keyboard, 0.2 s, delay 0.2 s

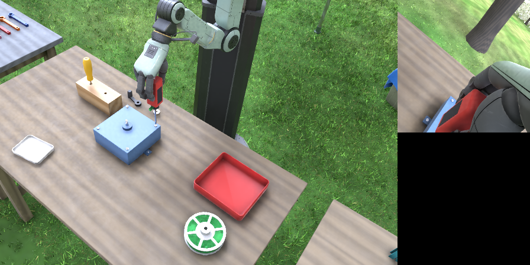R -91 781 886, 1 100 -2, -53 -1 -85, 35, tips 19 28 148, 31 83 150, 9 83 150, -14 52 68. Camera 1021, 6 74 67, 100 -7 0

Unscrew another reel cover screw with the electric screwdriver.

> f4 x15 thumb 0 1 -1 index 0 -1 -1
